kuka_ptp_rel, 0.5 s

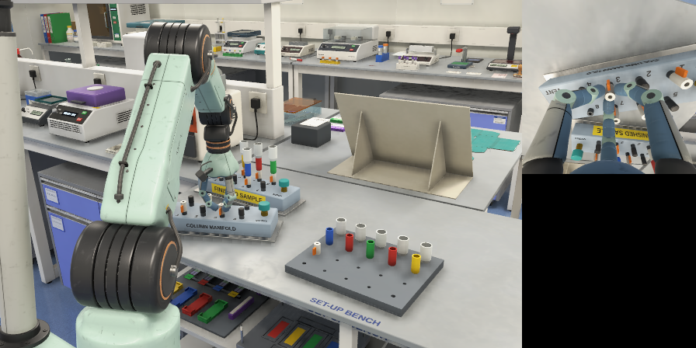R joints -29 36 84 -5 53 -40, 486 280 84, 0 1 -100, 31 95 1, 15, tips 0 -15 145, 15 8 146, -12 7 145. Torso joints 270. Base. Camera -403 -520 635, 74 56 -37, 59 -81 -4

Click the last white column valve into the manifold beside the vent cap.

PTP_REL {A1 -0.08, A2 -0.92, A3 -0.42, A4 0.07, A5 1.36, A6 -0.04}
GRIP(19.3)
SET_thumb({thumb_x 0.0, thumb_y -1.9, thumb_z 0.8})
SET_middle({middle_x -2.4, middle_y 1.7, middle_z 0.7})
